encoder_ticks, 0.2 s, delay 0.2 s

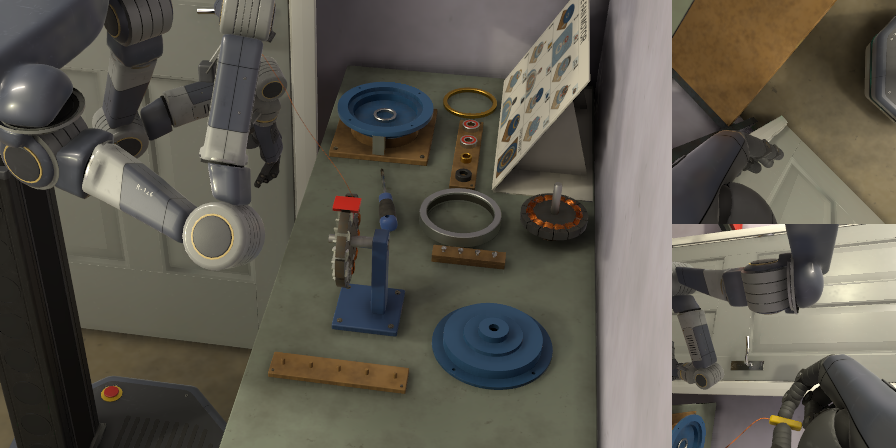R joints 15 82 -34 101 112 -83 -65, 338 67 1257, 33 67 -67, -80 57 19, 0, tips 19 37 106, 20 53 108, 7 46 62, -10 43 56, -22 41 51. L joints -41 -16 75 102 4 -101 -40, 188 423 743, -71 19 -68, -69 1 73, 96, tips 15 12 123, 21 -106 124, 4 -106 125, -12 -107 122, -28 -104 102. Torso joints 575. Base. Camera 719 -1451 2082, -14 78 -61, 99 17 0
2223,2981,1657,3193,3317,1104,1309,0,19,37,106,20,53,108,7,46,62,-10,43,56,-22,41,51,1576,1865,2899,3212,2091,901,1592,96,15,12,123,21,-106,124,4,-106,125,-12,-107,122,-28,-104,102,575,0,0,2048

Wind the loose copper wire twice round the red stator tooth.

2290,2816,1618,3408,3358,1073,1310,0,20,47,101,21,42,101,7,46,62,-11,43,56,-22,41,51,1577,1865,2898,3211,2090,902,1593,96,15,12,123,21,-106,124,4,-106,125,-12,-107,122,-28,-104,102,575,0,0,2048
